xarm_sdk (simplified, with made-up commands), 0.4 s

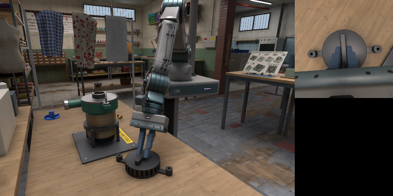R 628 -388 47, 39 -34 -86, -64 -77 1, 13. Base. Camera 1102 -508 355, -93 26 -27, 28 96 -1
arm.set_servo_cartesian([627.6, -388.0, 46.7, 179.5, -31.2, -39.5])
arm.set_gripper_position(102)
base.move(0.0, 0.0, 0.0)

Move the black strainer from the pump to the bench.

arm.set_servo_cartesian([627.7, -387.9, 45.6, 179.0, -30.9, -39.2])
arm.set_gripper_position(310)
